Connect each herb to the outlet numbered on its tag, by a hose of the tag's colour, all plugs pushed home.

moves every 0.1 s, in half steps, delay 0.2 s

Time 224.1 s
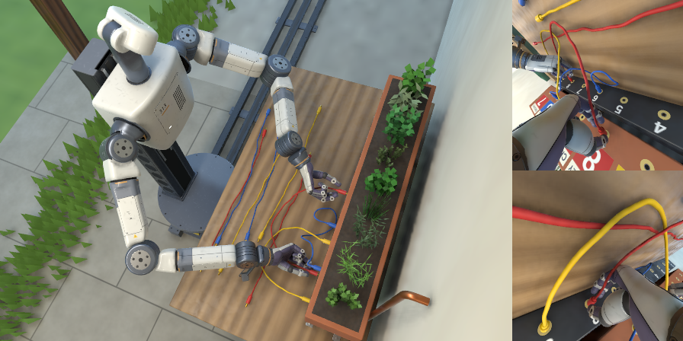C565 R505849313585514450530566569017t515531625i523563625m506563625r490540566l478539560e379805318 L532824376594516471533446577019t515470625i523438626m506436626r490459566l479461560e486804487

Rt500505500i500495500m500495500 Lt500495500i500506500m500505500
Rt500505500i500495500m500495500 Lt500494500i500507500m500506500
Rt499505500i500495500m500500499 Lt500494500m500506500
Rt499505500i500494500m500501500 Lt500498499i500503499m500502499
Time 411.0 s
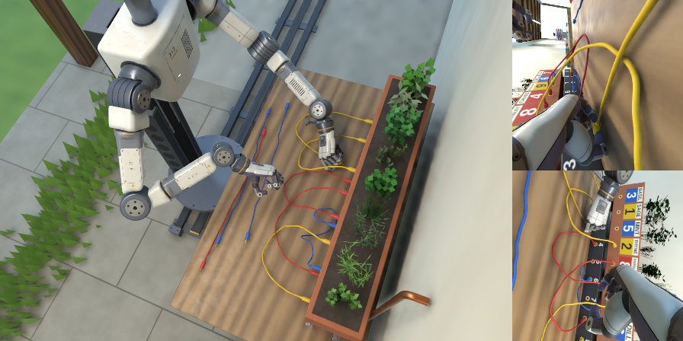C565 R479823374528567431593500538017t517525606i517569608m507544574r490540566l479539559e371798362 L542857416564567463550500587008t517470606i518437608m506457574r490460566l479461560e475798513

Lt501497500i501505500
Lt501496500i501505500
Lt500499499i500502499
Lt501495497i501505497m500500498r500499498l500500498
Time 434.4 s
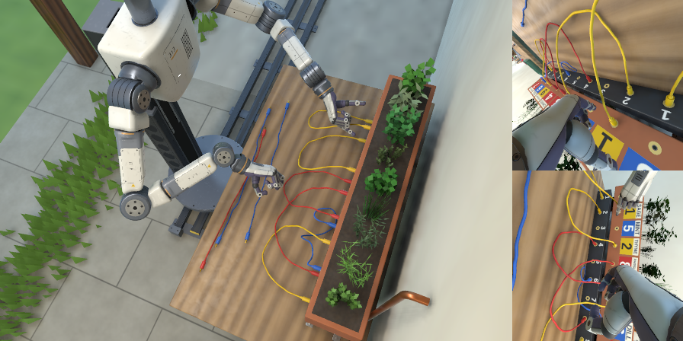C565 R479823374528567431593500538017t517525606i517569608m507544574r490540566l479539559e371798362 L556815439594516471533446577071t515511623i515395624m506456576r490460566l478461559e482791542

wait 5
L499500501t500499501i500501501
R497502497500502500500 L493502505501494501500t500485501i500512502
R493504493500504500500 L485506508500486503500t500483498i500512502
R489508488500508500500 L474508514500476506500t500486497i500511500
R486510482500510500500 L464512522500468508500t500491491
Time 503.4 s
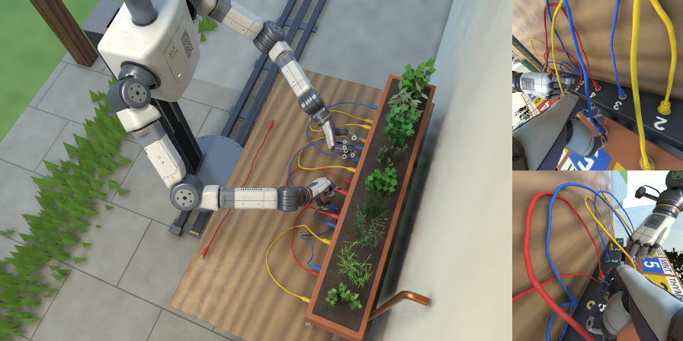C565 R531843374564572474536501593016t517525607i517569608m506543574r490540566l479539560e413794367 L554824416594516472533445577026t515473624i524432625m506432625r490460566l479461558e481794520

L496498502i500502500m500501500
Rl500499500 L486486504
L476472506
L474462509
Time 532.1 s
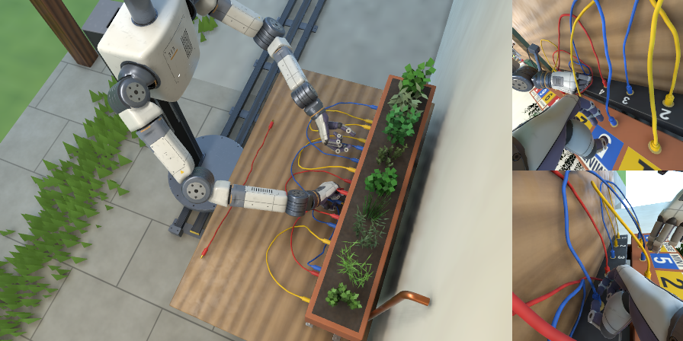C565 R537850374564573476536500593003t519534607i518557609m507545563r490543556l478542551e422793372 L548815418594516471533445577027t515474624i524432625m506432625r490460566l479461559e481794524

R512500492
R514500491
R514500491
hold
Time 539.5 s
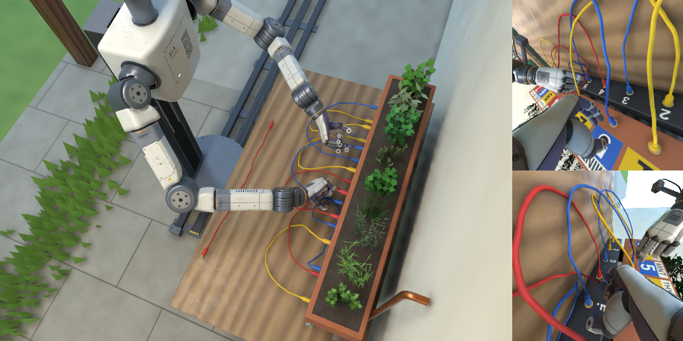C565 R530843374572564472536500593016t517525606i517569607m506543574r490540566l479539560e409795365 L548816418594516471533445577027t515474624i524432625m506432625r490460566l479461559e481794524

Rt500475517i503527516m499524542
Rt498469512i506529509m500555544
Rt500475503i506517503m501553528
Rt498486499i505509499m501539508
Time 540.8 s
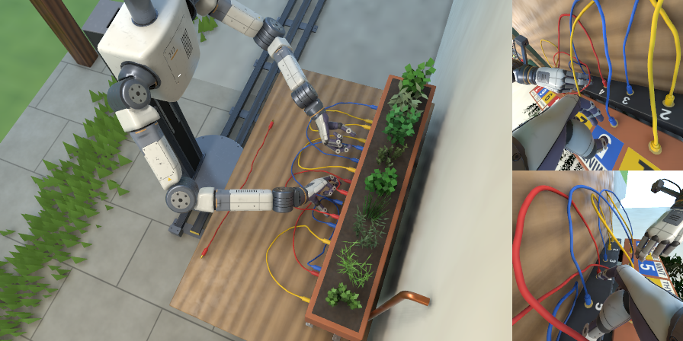C565 R530843374572564472536500593096t515488623i524603625m506610625r490540566l478539560e409795365 L548816418594516471533445577027t515474624i524432625m506432625r490460566l479461559e481794524

R497500503480498493500t500509499i500493499m500488500
R499500504480496493500t500509500i500489500m500488501
R499500504480496493500t500513500i500489500m500488500
R499500504480496493500t500512500i500489500m500488500
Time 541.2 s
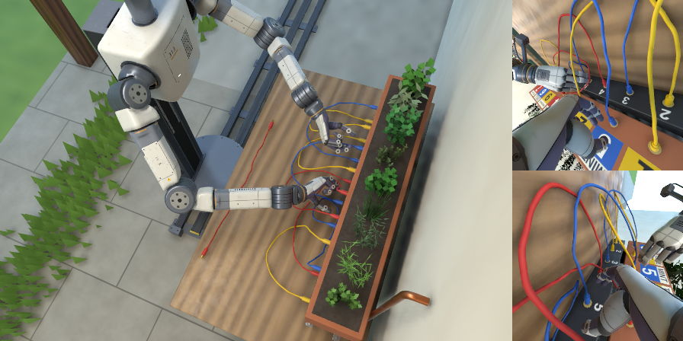C565 R530843375575557466534510593069t515505624i523588625m506588625r490540566l478539560e408795364 L548816418594516471533445577027t515474624i524432625m506432625r490460566l479461559e481794524

R497500503480496493500t500510500i500488500m500488500
R499500501480498493500t500509500i500488500m500489500
R499502501478498494500t500509500i500494500m500495500
R499500504480496493500t500500499
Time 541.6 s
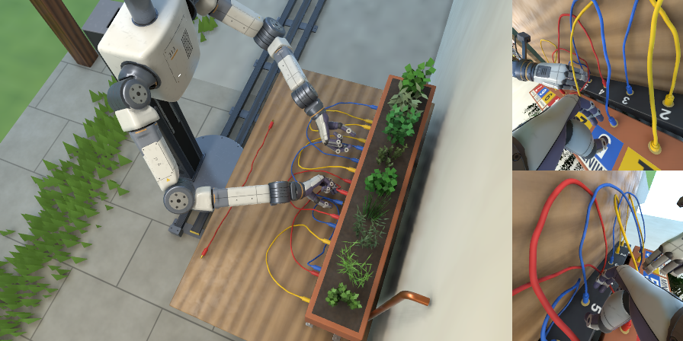C565 R530842375578549462533520592043t515517625i523575626m506575625r490540566l478539560e407795364 L548816418594516471533445577027t515474624i524432625m506432625r490460566l479461559e481794524

R499500504480496493500t501508498i500494499m500494499r500501499l500501499
R499502501480496493500t500501500i500498500m500499500r500501500l501500500
R500502503480496493500t501512498i500494498m500495498r500500499l501500499
R500498503480498493500t499499501i500502500m500501500r500500501l500500501
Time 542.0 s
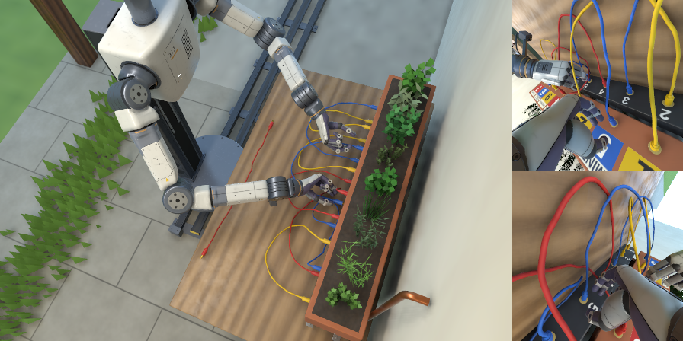C565 R530842375581539457532532589030t515523624i523568625m506568625r490540566l478539559e405797365 L548816418594516471533445577027t515474624i524432625m506432625r490460566l479461559e481794524

R497500503478498494500t499499501
R497502503478496494500
R499502501478496491500
R500504500483498492500
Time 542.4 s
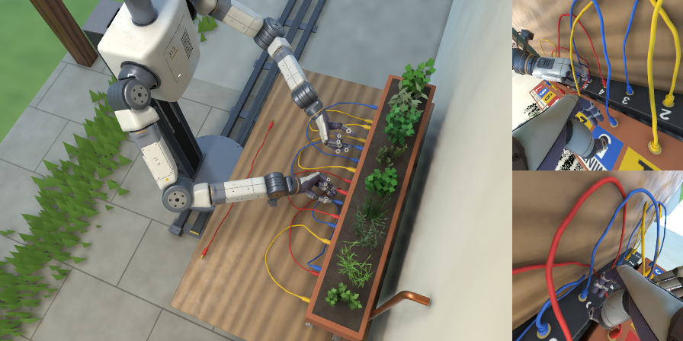C565 R530842376584527453532546583025t515527624i523567625m506567625r490540566l479539560e403801368 L548816418594516471533445577027t515474624i524432625m506432625r490460566l479461559e481794524

R500506500486498495500
R503512500490498496500
R504518498
R504522498
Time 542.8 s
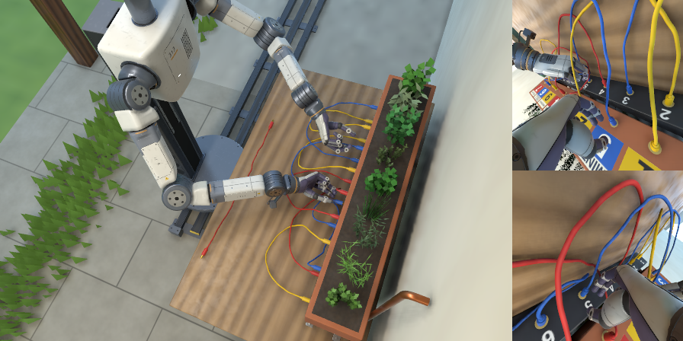C565 R530842376586517453532554578026t515526625i523567625m506567625r490540566l478539560e402803371 L548816418594516471533445577027t515474624i524432625m506432625r490460566l479461559e481794524

R504522498t500505500i500497501m500498501
R504524498t500506500i500496501m500496501
R504522498t500506500i500495500m500496501
R503514500t500506499i500493499m500496500
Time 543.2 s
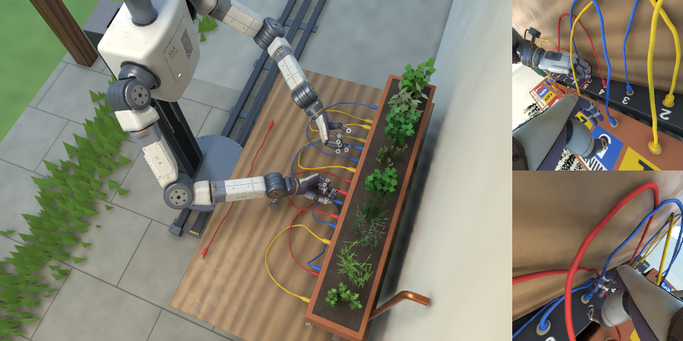C565 R530846376587516453532554577024t515527625i523567625m506565625r490540566l478539560e404803372 L548815418594516471533445577027t515474624i524432625m506432625r490460566l479461559e481794524

Rt500505499i500493499m501496500
Rt500504500m501496501
Rt500503500i500496500m500496500
Rt500503500i500496500m500496500
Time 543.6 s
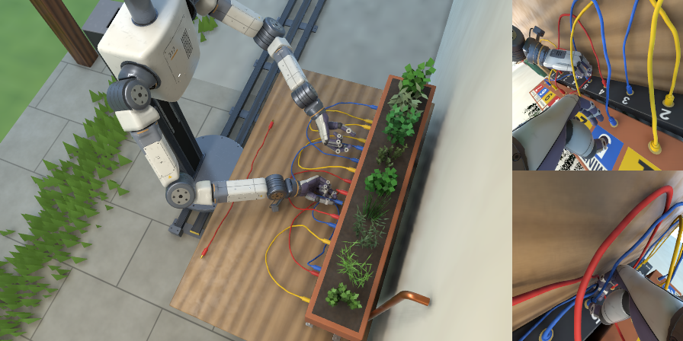C565 R531849376587516453532554577007t515535624i524558625m506557625r490540566l478539560e405803372 L548816418594516471533445577027t515474624i524432625m506432625r490460566l479461559e481794524

Rt500504500i500496500m500501500
Rt500501500i500495500
Rt500503499i500498499m500498499l500500499
R501498499t501513495i498493497m500492497r500500498l501500498
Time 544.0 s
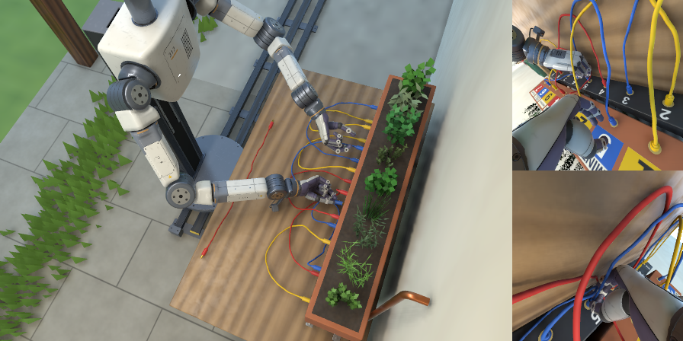C565 R531849376587516453532554577002t515537624i524555625m506554625r490540566l478539560e405803372 L548816418594516471533445577027t515474624i524432625m506432625r490460566l479461559e481794524

R503496497t502515495i498493497r500500497l501500497
R504494496t502516494m499492496
R509496492t502518493i498491496m499491495r500500497l501500497
R512498492t502520492i497489496m499490495r500500497
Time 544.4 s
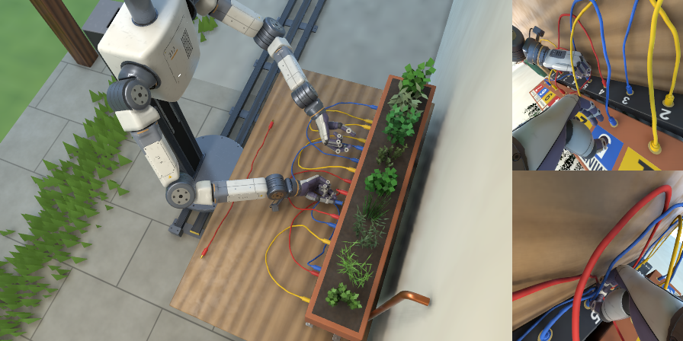C565 R531848376587516453532554578000t515539624i524554625m507553625r490540564l479539558e405803372 L548815418594516471533445577027t515474624i524432625m506432625r490460566l479461559e481794524

R515496492t503521491i497487495m499493497l500500498
Rt503523489i496486494m499492496r500500497l500500498
Rt503524489i496485494m499492496l500500498
Rr499500497l500501498
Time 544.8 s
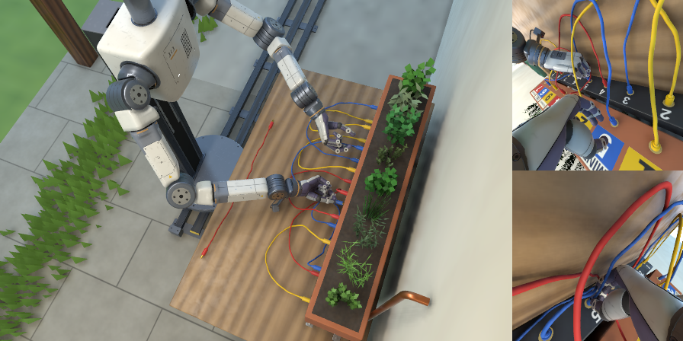C565 R532848375587516453532554578000t515543623i525555626m506548623r491540561l479539555e406802372 L548815418594516471533445577027t515474624i524432625m506432625r490460566l479461559e481794524

Rm499491495l500501498
Rr500501498
Ri495485493l500501499
Rl500501499
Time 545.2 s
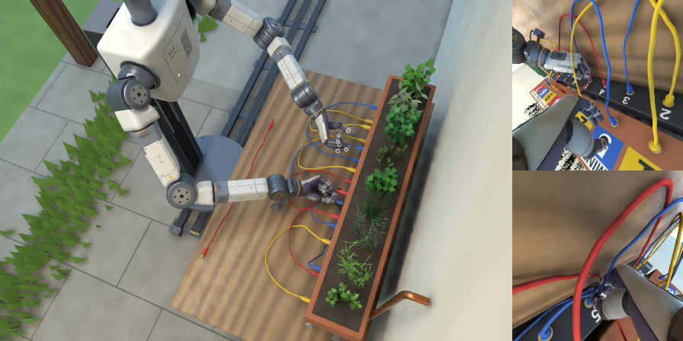C565 R532848375587516453532554578000t515546622i526554626m505548623r490540558l479540552e406802371 L548815418594516471533445577027t515474624i524432625m506432625r490460566l479461559e481794524

Rr499501499
R509496492l500501499
Rr499501499
R509496492r500502499
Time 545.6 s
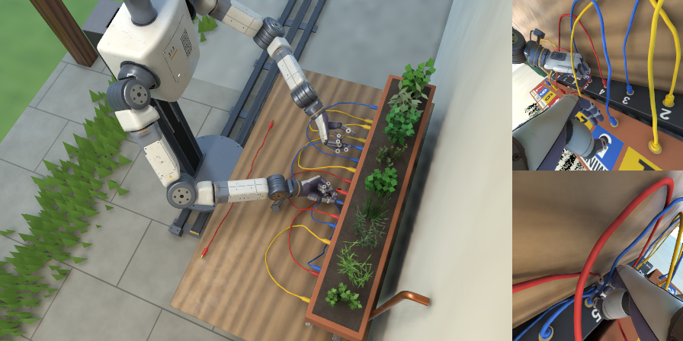C565 R532848375587516453532554578000t515546622i525552625m505548623r490541557l478541551e406802371 L548815418594516471533445577027t515474624i524432625m506432625r490460566l479461559e481794524

hold
hold
R508494494
R509494492
R509494492
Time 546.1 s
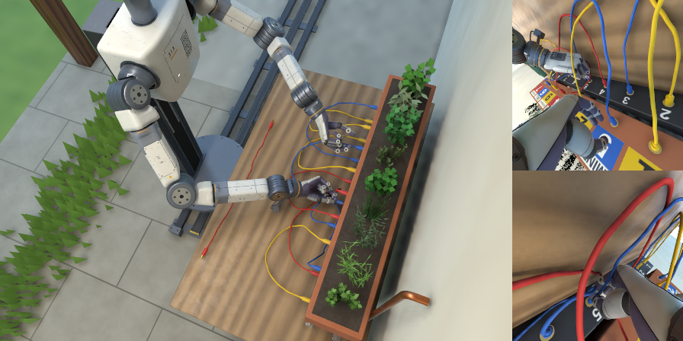C565 R532848374587516453532554578000t515547622i525552624m505548623r490543556l478542551e406802371 L548815418594516471533445577027t515474624i524432625m506432625r490460566l479461559e481794524

R508494494
R507494495t502515493i497492497m500492496
R507496495t502509496i498495499m501494498r500500501l500500501
Rt501504498i498497499m501497499r500499502l501499502
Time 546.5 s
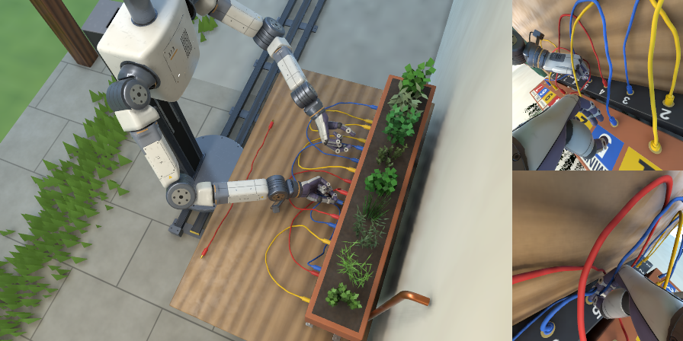C565 R532847374587516453532554577000t515549621i524549623m504548623r490543556l478542551e406801370 L548815418594516471533445577027t515474624i524432625m506432625r490460566l479461559e481794524

Rt501498501i499500500m501500500r500499503
Rt500498501r500499503l501499503
Rr500499503l500499503
Rr500499503
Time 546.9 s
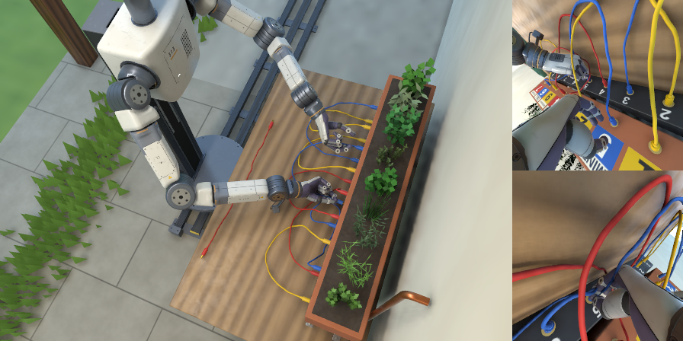C565 R532847373587516453532555577000t515548621i524550624m505548623r490542559l479541553e406801370 L548815418594516471533445577027t515474624i524432625m506432625r490460566l479461559e481794524

hold
R510498498l501500501
R511498497r500500501
R515500495
R517500493
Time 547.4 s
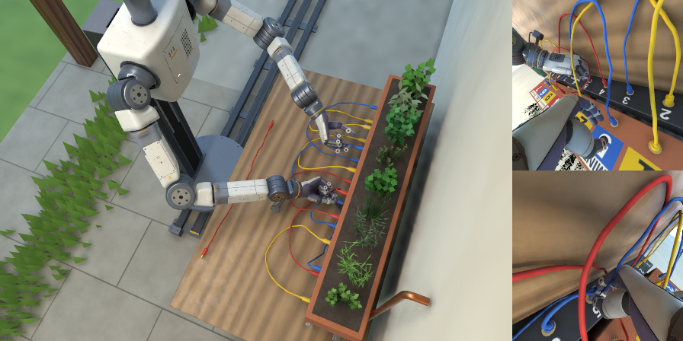C565 R532847373587516453532555577000t515548622i524551624m505548623r490541561l479540556e406801370 L548815418594516471533445577027t515474624i524432625m506432625r490460566l479461559e481794524

R518500495
R518502495t501500500
Rt501501500i499498499m501499500
Rt501502499i499497499r500500499
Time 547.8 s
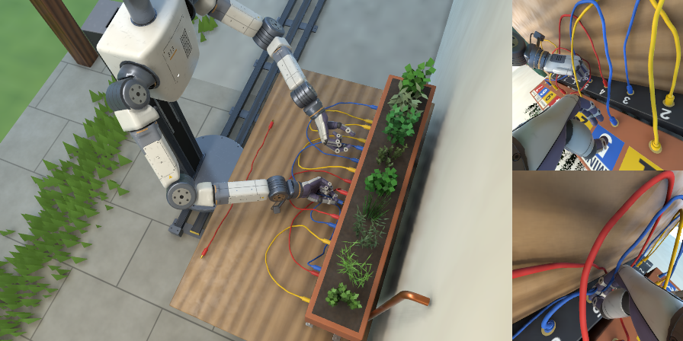C565 R532847373587516453532555578000t515547622i524550624m505548623r490541562l479540556e407800370 L547815418594516471533445577027t515474624i524432625m506432625r490460566l479461559e481794524

Rt501504499m500498499l500500499
Rt501505498i498497499m500498499
Rt501506498i498496499m500497499r500500499
R517500496t501507497i498496498m500497498r500500499l500500499
R520500496t501508497i498495498r500500499
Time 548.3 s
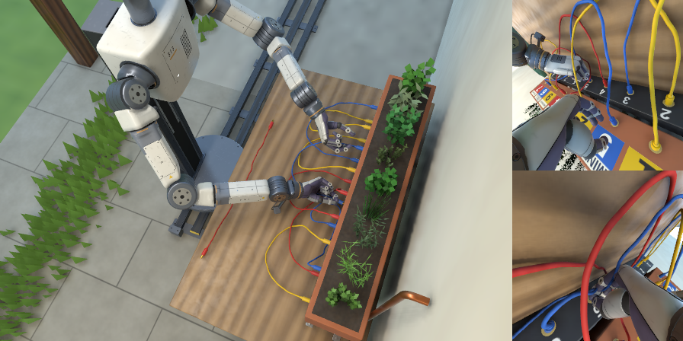C565 R533847373587516453532555578000t515547622i524549624m505547623r490541561l479540555e408800370 L547815418594516471533445577027t515474624i524432625m506432625r490460566l479461559e481794524

R521500495t502509496i498495498m500496498r500501499
R522502493t502510496i498494498r500501499l500500499
R525502493t502511495i497494497m500495497r500501499
Rt502512495i497494497r500500499l500501499
Rt502514494i497494497m500494496r500500499
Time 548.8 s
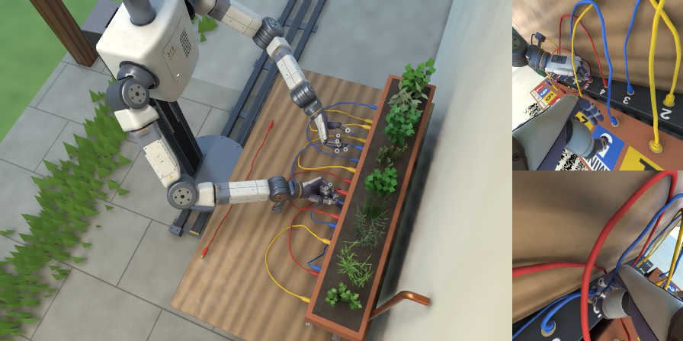C565 R533847373587516453532555578000t515547622i524548624m505547623r490542559l478540554e409799369 L547815418595516471533445577027t515474624i524432625m506432625r490460566l479461559e481794524

Rt503514493i497493497r499500498l501501499
Rt503515493i497492497m500493496
Rt503516492i497492496
R520502496t503517492i497491496m500492496l500500499
R503500503t503518491m500492495r500501499
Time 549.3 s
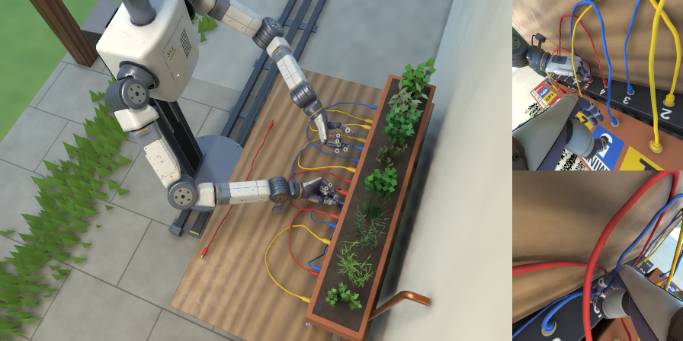C565 R533847373587516453531555578000t515548622i524548624m505546623r490542558l479541553e409799369 L547815418595516471533445577027t515474624i524432625m506432625r490460566l479461559e481794524

R484502509
R475502513t502509495i498497497m500498497r500500501l501499501
R474502511t500491501i499508500m500511500r500500504l501499504
Rt499479503i499516501m501519501r500499504l501498507
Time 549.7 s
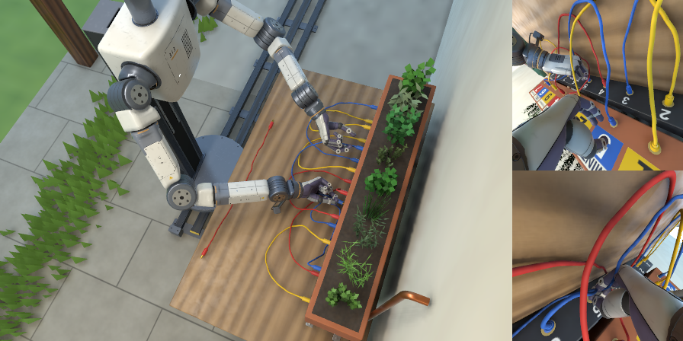C565 R531847374587516453532554578000t516549621i525550625m506548624r490543557l478541552e405801370 L548816418594517472533445577027t515474624i524432625m506432625r490460566l479461559e481794524

Rt499477504i499516501m501519503r500498507
Rt499483503i499514500m501516502r500498504l500499504
R500502503i500509500m500511501r500499503
R499498504i500507500r500500502
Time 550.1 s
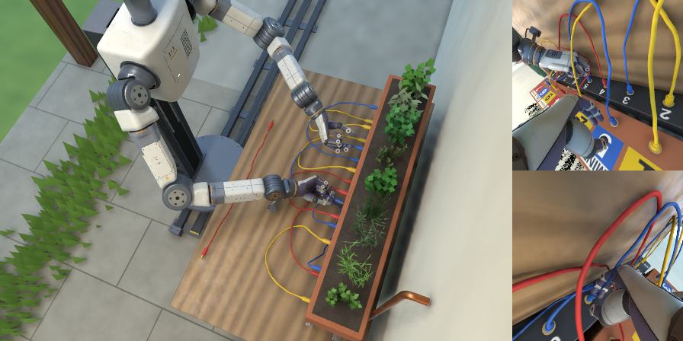C565 R529847374587516453532554577022t515528624i523566625m506565624r490540564l479539559e403802370 L548815418594516471533445577027t515474624i524432625m506432625r490460566l479461559e481794524

R499492507
R498474514i500504501m501504501
R495458514i500499501m501501501e488508505
R496468507i500496500m500499501
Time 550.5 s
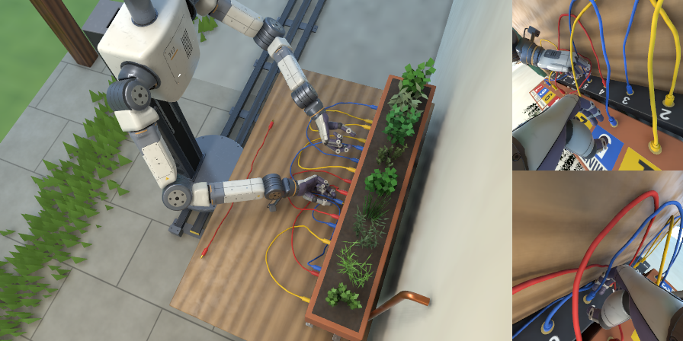C565 R529844376587516453532554578032t515526624i524573625m506573625r490540566l478539560e402803370 L548816418594516472533445577027t515474624i524432625m506432625r490460566l479461559e481794524

Ri500495500m500496500
Rm499495500
Rm500496499
hold
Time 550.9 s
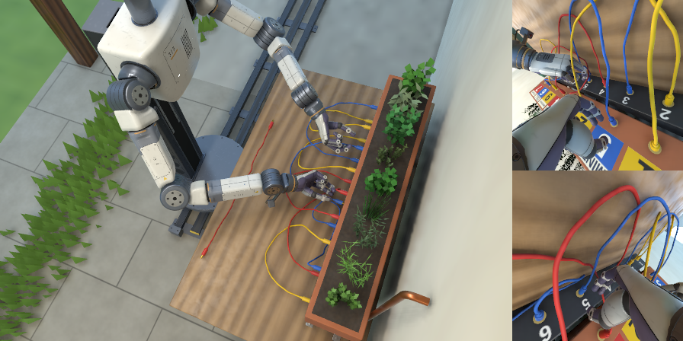C565 R528840377587516453532554577029t515526624i524569626m507571626r490540566l478539560e401803371 L548815418594516471533445577027t515474624i524432625m506432625r490460566l479461559e481794524

hold
R502502504t500505500i500495500m500495500
R503504505
R505506507t500502500i500498500m500498500
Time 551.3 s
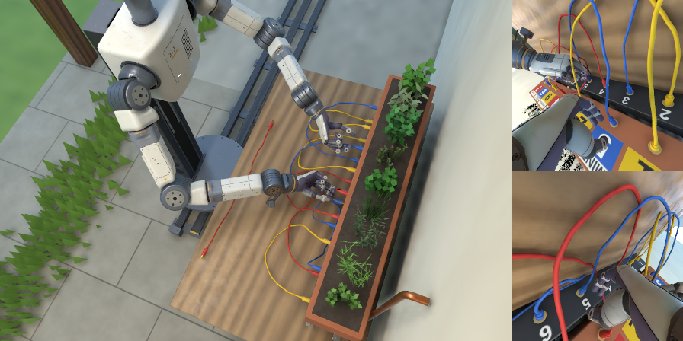C565 R529840377587516453532554577025t515527624i524567626m507567625r490540566l478539560e401804371 L548815418594516471533445577027t515474624i524432625m506432625r490460566l479461559e481794524

R507508507t501507498i500496499m500497499r500500499l500500499
R509508508t500501500i500499500m500499500r500499500l501500500
R507508507t500508498i499495499m500496499r500500499l501500499
R504510504t501513496i499493498m499493498r500500497l501500497
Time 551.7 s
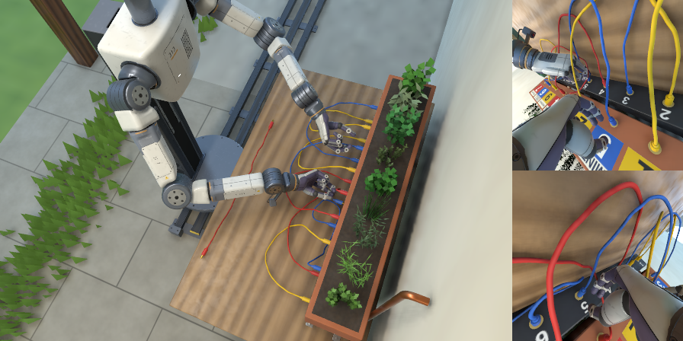C565 R530842378587516453532554577015t516533624i524562625m507563625r490540566l478539559e402804372 L548816418594516472533445577027t515474624i524432625m506432625r490460566l479461559e481794524

R503512500t500498500i500501500m500501500r500500501l500500501
R503516494t499493502i501504501m500503501l500500501
R501516490r500500502
R501518487m500502501
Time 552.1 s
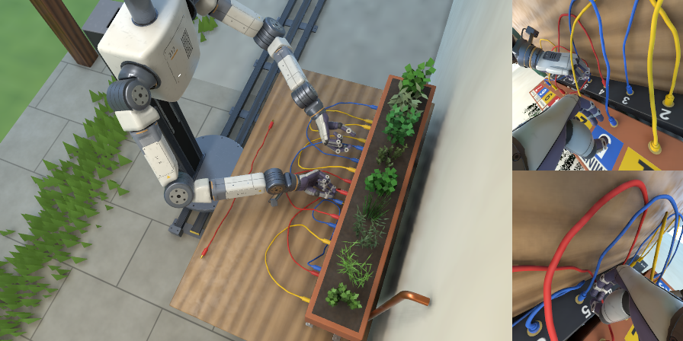C565 R531844378587516453532554577010t515535623i523561625m506561624r490540566l479539559e403804373 L548815418594516471533445577027t515474624i524432625m506432625r490460566l479461559e481794524

R499516486
R499516489
R498514493
R500508497m500502501
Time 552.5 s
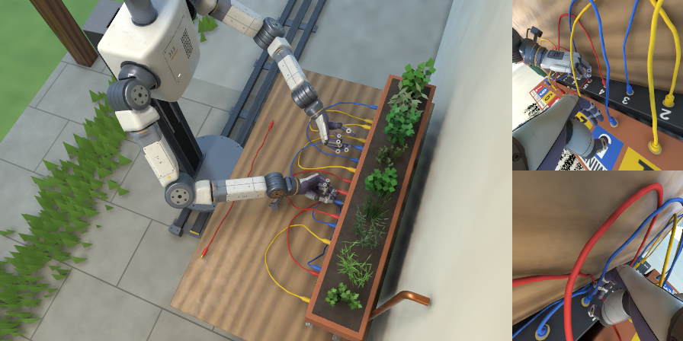C565 R531847376587516453532554577015t515532624i524562625m506562625r490540566l479539559e404803372 L548815418594516471533445577027t515474624i524432625m506432625r490460566l479461559e481794524

hold
hold
Rt500505500i500495500m501497501
Rm500496500
Rt500505500i500495500m500495500
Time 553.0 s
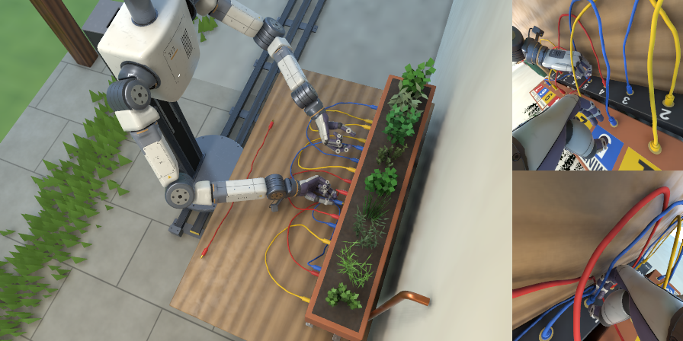C565 R531848375587516453532554577013t515532624i524561625m506560625r490540566l479539559e404803372 L548815418594516471533445577027t515474624i524432625m506432625r490460566l479461559e481794524

Rt500505500i500495500m500495500
Rt500505500i500495500m500496500
Rt500505500i500494500m500495500
Rt501506498i499496499m500497499
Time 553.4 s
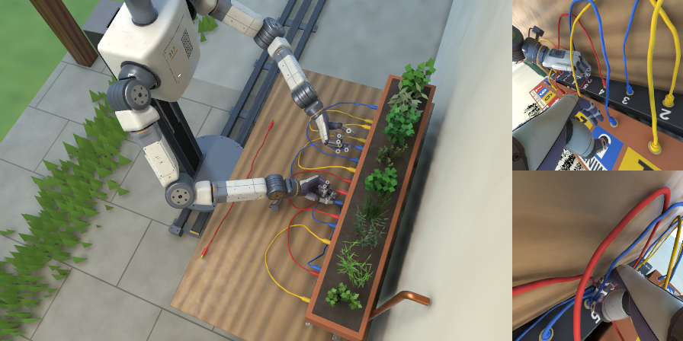C565 R531849376587516453532554577002t515538625i524555626m506554625r490540566l479539559e404803372 L548816418594516471533445577027t515474624i524432625m506432625r490460566l479461559e481794524

Rt502518493i498490496m499491496r500501498l500501498
Rt503529487i496485493m499486492r500500497l501500497
Rt504530486i496483493m499485492r500500497l501500497
Rt504525489i496485494m499491495r500500497l501501497
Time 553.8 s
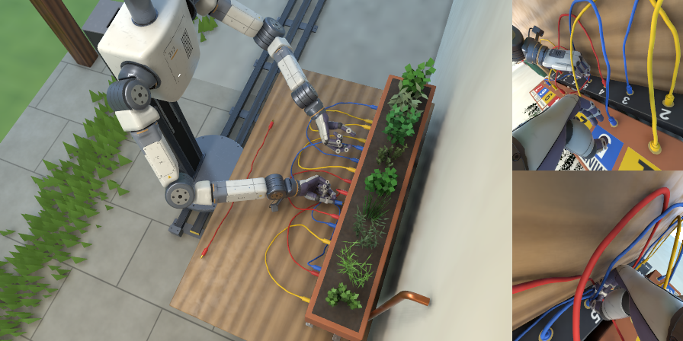C565 R531848376587516453532554577000t515540624i525554626m506550624r490540565l479539558e404803372 L548815418594516471533445577027t515474624i524432625m506432625r490460566l479461559e481794524

R500500500t502516494i496491497m499495498r500500497l501500498
Rt501511496i496497499m499497499r500500497l500500498
Ri496496498r500500497l500500498
Rt501514494i497493497m499495497l500500498
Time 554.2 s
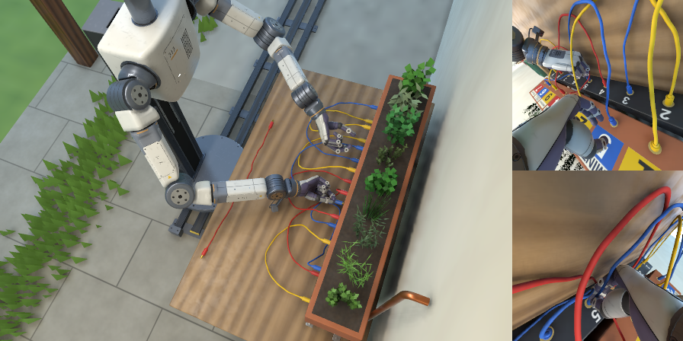C565 R531848375587516453532554577000t515543624i525550625m507549624r490540561l479539555e404803372 L548815418594516471533445577027t515474624i524432625m506432625r490460566l479461559e481794524

Rt502513495i497493497m500495498r500501497l500501498
Rt502516494i497492497m500494497
R501498501t501513495i497493497m499495498l500501499
R503496500t502516494i497492497m499494497r500501499l500501499
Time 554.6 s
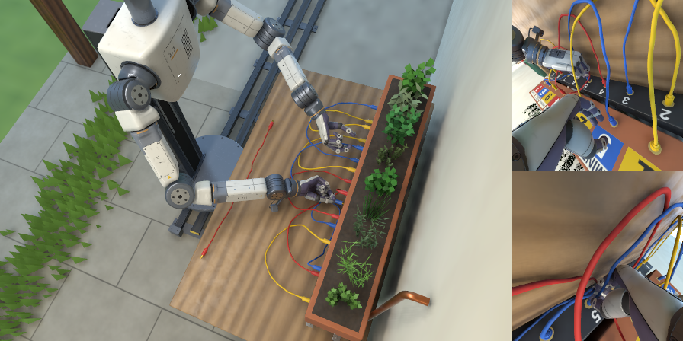C565 R531848375587516453532554577000t515543624i524551625m506549624r490541558l479540552e404803372 L548816418594516471533445577027t515474624i524432625m506432625r490460566l479461559e481794524

R507496498t502518492i497490496m499493496
R512496495t503520492i497489496m500492496r499501499l500501499
R515496492t503522490i497488495m500491495r499501499
R518496492t504525488i497487494m499490494
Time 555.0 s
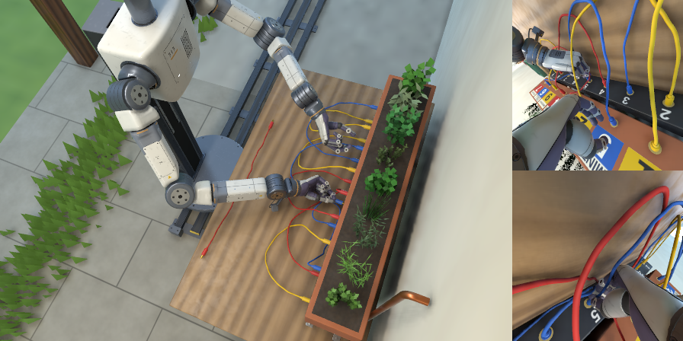C565 R531848375587516453532555577000t515544624i523551625m506548624r490542557l478541551e405803372 L548815418594516471533445577027t515474624i524432625m506432625r490460566l479461559e481794524

Rt503526487i496486493m498489494r500501499
Rt502527487m497490495
Ri494490496r500501500
Rt501524488i494491496
